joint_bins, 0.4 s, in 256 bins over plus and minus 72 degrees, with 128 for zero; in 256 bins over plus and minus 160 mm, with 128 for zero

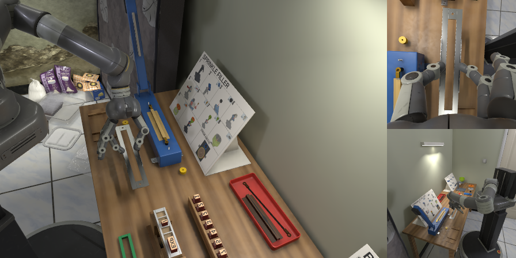R joints -49 87 -71 130 57 69 129, 342 -189 111, -32 -33 -89, -76 65 3, 29, tips 0 -27 176, 30 97 176, 0 26 178, -30 96 176. Torso joints 862. Base. Camera -217 -700 868, 67 32 -67, 48 -88 6

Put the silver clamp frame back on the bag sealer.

131 124 117 109 106 142 138 24 128 128 128 128 128 128 128 128 128 128 128 128 126 128 128 128
